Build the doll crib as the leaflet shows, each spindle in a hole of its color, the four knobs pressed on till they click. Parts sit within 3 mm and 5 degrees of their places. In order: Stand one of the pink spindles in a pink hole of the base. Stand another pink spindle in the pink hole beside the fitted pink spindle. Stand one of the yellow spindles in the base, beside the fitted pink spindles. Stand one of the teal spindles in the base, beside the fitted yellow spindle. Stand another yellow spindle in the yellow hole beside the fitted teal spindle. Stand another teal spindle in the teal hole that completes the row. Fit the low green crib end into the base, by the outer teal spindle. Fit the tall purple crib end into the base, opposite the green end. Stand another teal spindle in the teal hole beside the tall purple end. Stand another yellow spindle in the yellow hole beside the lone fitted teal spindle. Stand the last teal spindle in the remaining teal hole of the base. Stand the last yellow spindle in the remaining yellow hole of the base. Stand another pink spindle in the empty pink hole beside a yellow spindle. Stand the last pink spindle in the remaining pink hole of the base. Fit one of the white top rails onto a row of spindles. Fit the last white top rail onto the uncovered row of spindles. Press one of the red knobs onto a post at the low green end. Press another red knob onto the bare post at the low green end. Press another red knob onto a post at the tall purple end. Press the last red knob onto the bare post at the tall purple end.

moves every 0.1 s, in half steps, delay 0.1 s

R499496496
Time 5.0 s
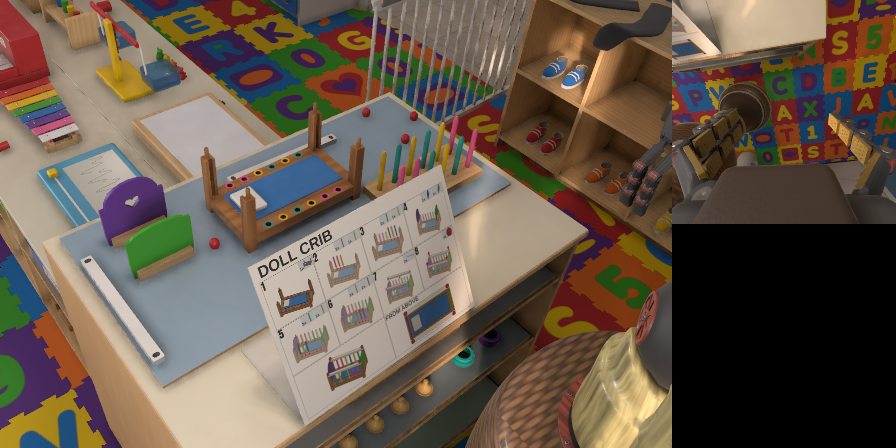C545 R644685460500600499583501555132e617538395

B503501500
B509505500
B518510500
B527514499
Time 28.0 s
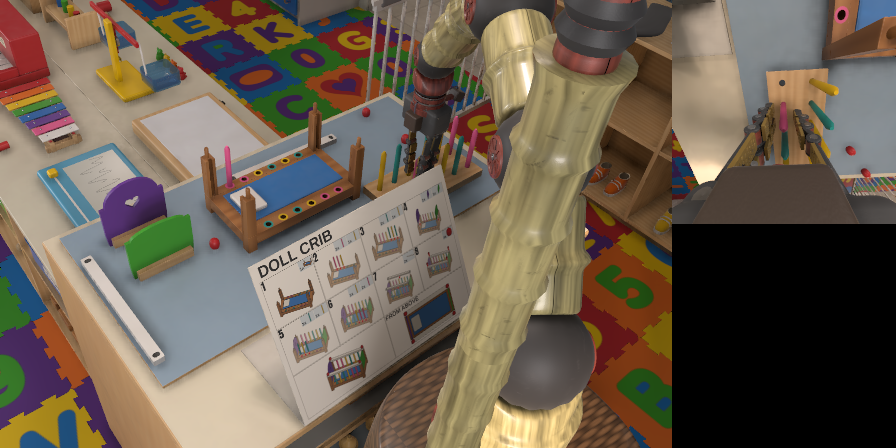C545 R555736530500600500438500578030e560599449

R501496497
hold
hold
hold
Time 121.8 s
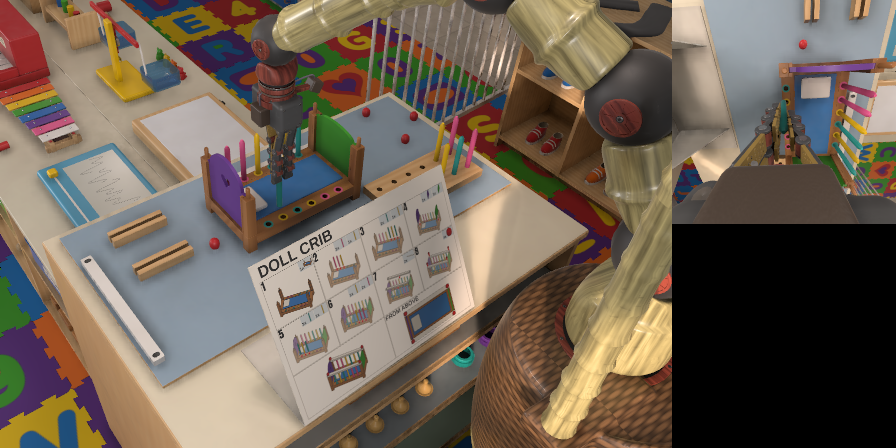C545 R481714499501600500438501578009e555587449

R479520491
R497516497
R504508499
hold
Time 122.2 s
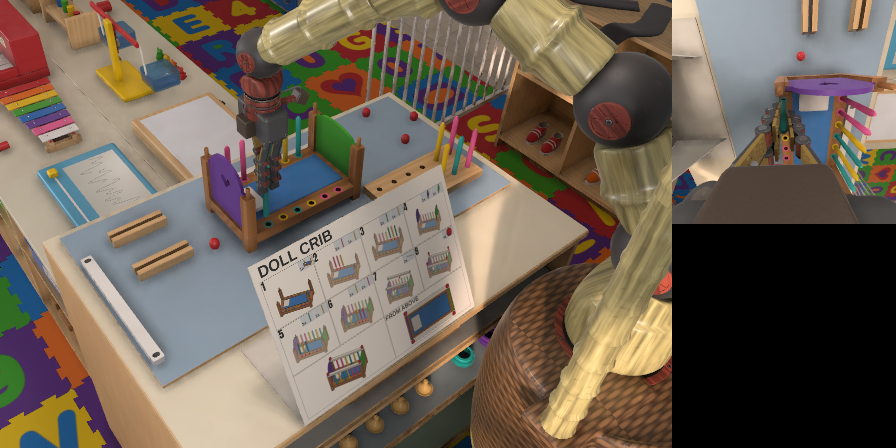C545 R477719497501600500438500578009e551591449

hold
hold
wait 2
R504496500
R506496500
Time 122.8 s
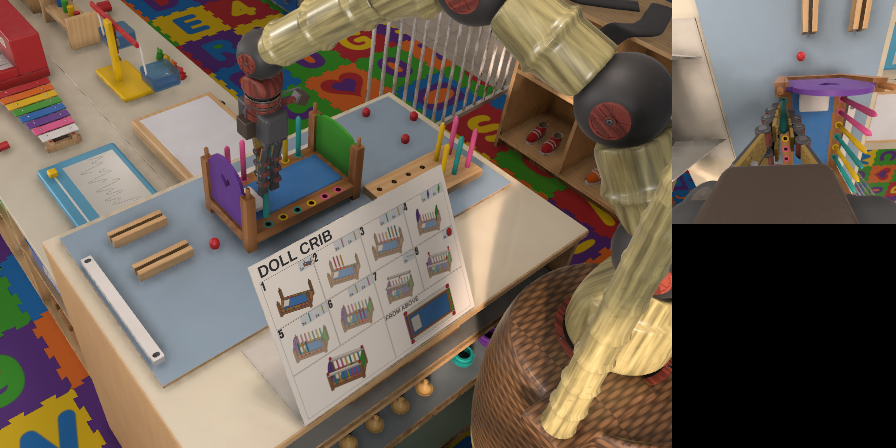C545 R477719497500600500438500578009e550591449

hold
hold
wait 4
R505502502
R508510504
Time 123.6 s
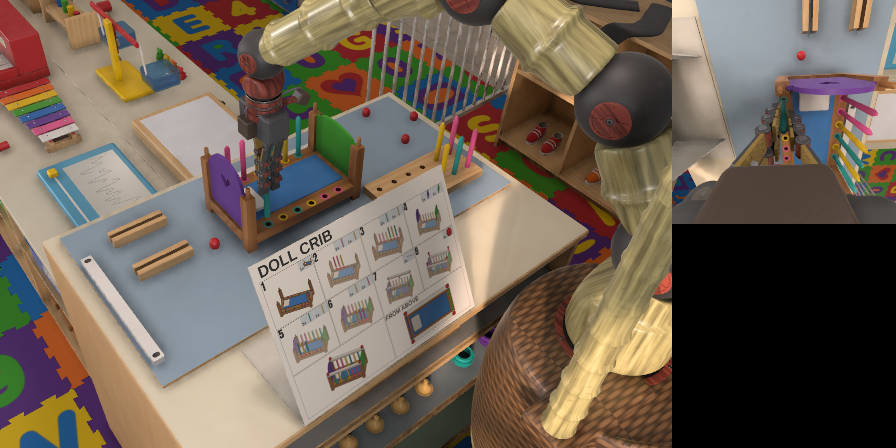C545 R477719497500600500438500578009e551591449

R508520504
R505522502
R504520500
R504518499
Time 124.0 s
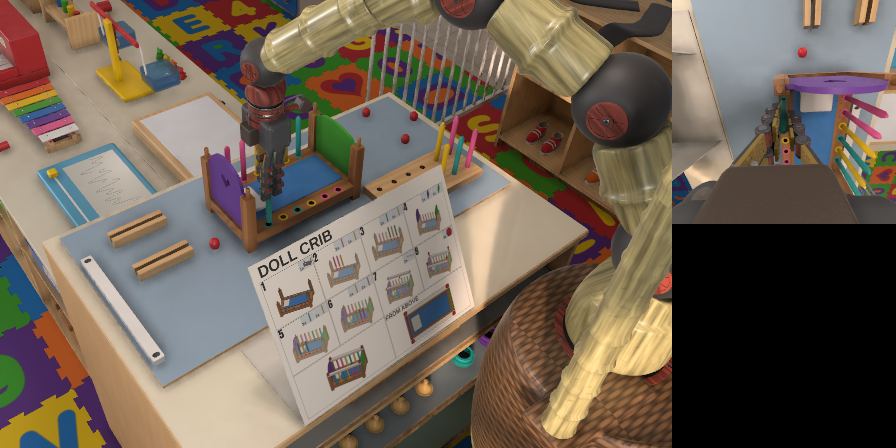C545 R478724498500600500438500578009e550593450

R504520499
R504522499
R506524498
R506526498
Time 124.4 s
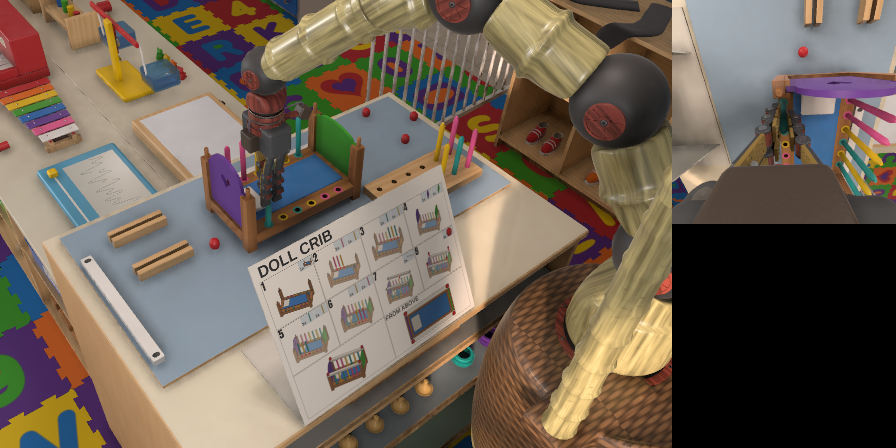C545 R478728498500600500438500578009e549595451

R506526498
R506524498
hold
hold
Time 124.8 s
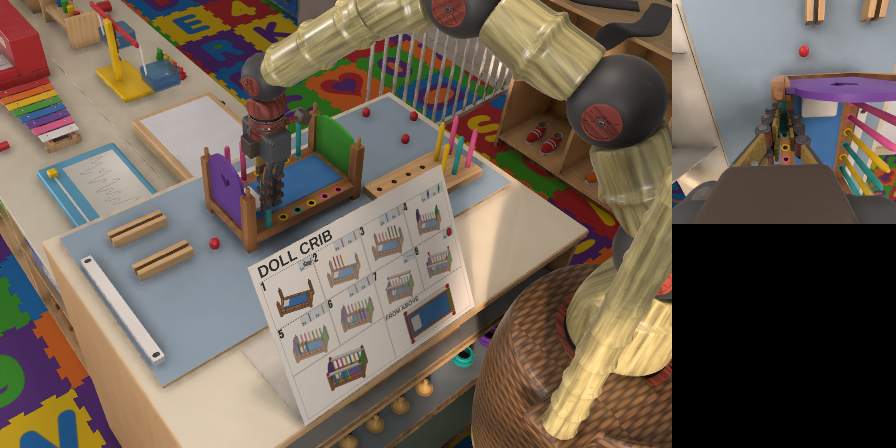C545 R478730498500600500438500578009e547597452

R506510498
R506506498
R506504498
R506500498500500500512
hold
